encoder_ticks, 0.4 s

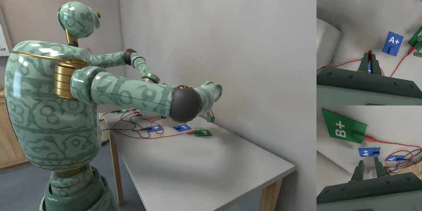R joints 89 45 -85 84 -87 77 -94, 558 -157 67, -6 61 -79, -98 -19 -8, 30. L joints 111 2 -111 99 -130 87 -98, 486 -35 57, 34 4 -94, 11 -99 0, 9. Torso joints 242. Base. Camera 101 -782 400, 41 86 -32, 90 -44 -3
3056,2562,1077,3007,1063,2922,973,30,3314,2070,780,3177,574,3035,935,9,242,0,0,2048

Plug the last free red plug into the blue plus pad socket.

3016,2582,1110,3028,1086,2847,1111,28,3301,2052,770,3193,556,3009,922,0,242,0,0,2048
